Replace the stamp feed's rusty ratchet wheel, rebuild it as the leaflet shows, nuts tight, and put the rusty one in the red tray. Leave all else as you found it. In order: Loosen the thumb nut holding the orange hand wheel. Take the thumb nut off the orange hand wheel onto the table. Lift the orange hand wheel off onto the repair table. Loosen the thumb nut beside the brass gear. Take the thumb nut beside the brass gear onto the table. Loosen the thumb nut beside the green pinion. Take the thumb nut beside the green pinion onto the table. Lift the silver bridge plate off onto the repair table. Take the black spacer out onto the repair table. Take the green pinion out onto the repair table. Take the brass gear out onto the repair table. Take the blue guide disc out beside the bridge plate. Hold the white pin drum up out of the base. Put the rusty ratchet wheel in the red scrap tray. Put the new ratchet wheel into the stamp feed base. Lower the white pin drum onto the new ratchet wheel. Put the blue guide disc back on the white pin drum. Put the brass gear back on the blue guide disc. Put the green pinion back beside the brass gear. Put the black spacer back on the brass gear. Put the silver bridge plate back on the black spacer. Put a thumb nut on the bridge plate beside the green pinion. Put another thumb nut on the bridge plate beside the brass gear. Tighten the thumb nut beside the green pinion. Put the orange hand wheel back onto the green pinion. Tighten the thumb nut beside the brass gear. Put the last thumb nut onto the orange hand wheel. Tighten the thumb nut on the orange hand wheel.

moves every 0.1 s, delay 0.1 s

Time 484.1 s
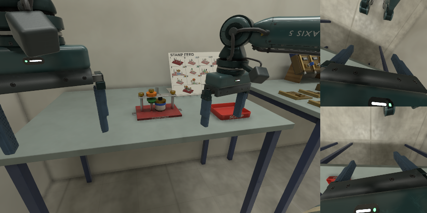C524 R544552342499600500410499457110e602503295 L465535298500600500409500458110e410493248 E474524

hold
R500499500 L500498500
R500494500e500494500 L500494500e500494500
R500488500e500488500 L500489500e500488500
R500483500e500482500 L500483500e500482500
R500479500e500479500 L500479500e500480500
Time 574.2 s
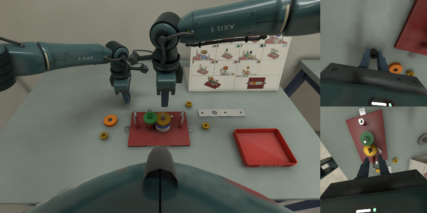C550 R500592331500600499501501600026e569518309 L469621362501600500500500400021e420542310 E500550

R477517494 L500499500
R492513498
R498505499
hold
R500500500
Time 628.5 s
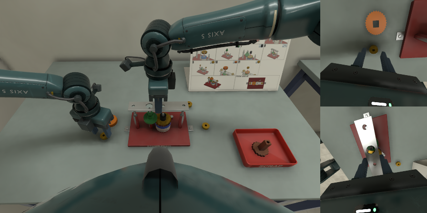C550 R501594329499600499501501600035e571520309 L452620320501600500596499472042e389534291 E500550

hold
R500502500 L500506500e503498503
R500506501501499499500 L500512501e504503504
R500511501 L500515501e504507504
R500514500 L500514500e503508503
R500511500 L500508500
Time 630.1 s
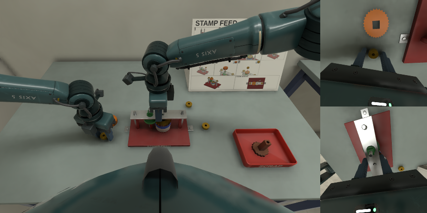C550 R501605329500600500500500600035e569526311 L452626320501600500596499472042e391536293 E500550

hold
R500501500500500500511 L500500500500499500474
hold
R500501500
hold
hold
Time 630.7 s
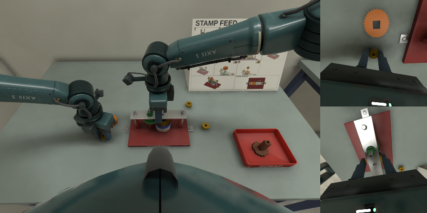C550 R501606329500600500500500600046e569526311 L452626320501600500596499473026e391536293 E500550

hold
R500498500 L500498500
R502490502500498500500 L501489501500498500500
R507481506500493500500e507488497 L505477502500493500500
R519479517500481500500 L513465504500479500500
R531485528500468500500 L522457507500466501500
R540496536499459500500 L530455509500456501500e517478513
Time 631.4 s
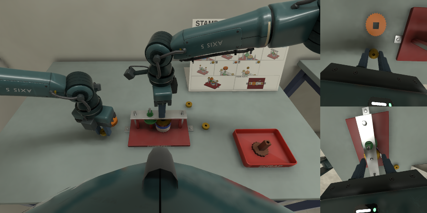C550 R506599334500600500481500598046e576523309 L455615322501600500600499493026e392531294 E500550

R544506539499454500497 L533456510500450500500e524478516
R543516539499454500500 L534459511500446500500e524479515
R540525536500457500500 L534463511500446500500e527480515
R534535530500464500500 L533470510499448500500e528481514
R526541523501472500500 L531478509500451500500e527484512
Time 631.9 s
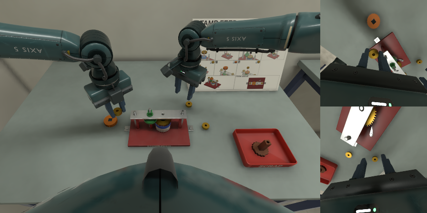C550 R528605353499600499418500557043e585532308 L473594326500600500566500575026e406520302 E500550

R515538513501483500500 L523490507500462500500e521492509
R507529506501492500500 L514501504500476500500e513498506
R501515502500497500500 L506504502500488499500
hold
hold
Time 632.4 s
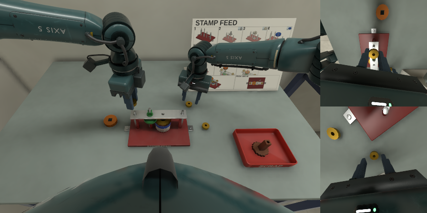C550 R534620358499600499407499538043e584540308 L482591329501600500523500597026e412518304 E500550

hold
hold
hold
R499506500 L500507501
R498512500 L500513501
R498516500 L501517500501501501500
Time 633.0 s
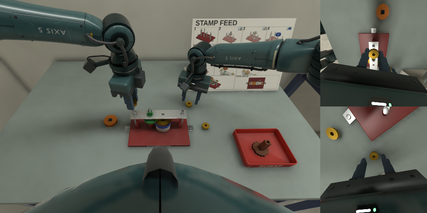C550 R533622358499600499407499538043e583541308 L481593329501600500523500597026e413519305 E500550

R499514500 L501516500
R500508499 L500511500
L500507500
R500500500 L500506500
L500507500
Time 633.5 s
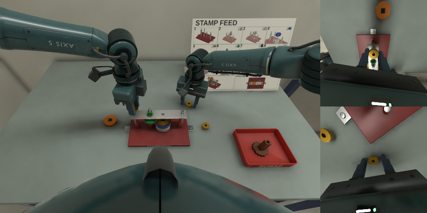C550 R533626358499600499407499538043e582543309 L482599329500600500523500597026e414522306 E500550

L500508500
L500507499
L500504500
L500502500
hold
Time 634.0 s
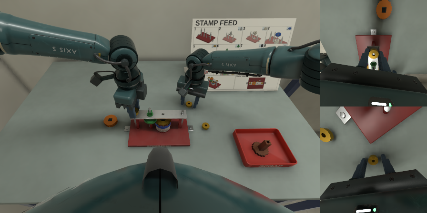C550 R533626358499600500407499538043e582543309 L482602329500600500523500597026e414523307 E500550

R500501500
hold
hold
R500500500500500500473 L500502500500523500500
L500502500500547500500
L500502500500559500500
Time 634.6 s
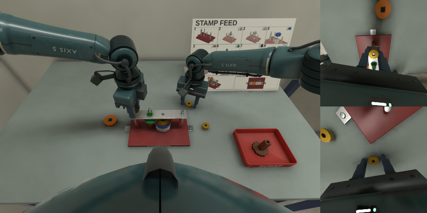C550 R533626358499600500407499538037e582543309 L482602329500600500544500590026e413524307 E500550

L500502500500561500500e499502500
L500502500500562501500
L500502500500562501500
L500502500500563500500
L500502500499563500500
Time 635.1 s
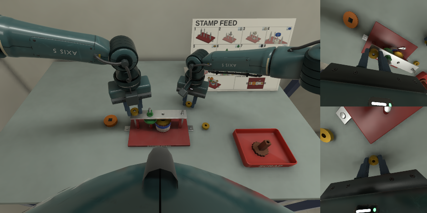C550 R533626358499600500407499538026e582543309 L482602329500600501600500502026e413526306 E500550

L500502500499562501500
R500498500 L501502500500562501500e502501501
R502489497500498500500 L501502500500562500500
R506478492500496500500 L501502500500563500500
R513466482500490500500 L501502500500563500500
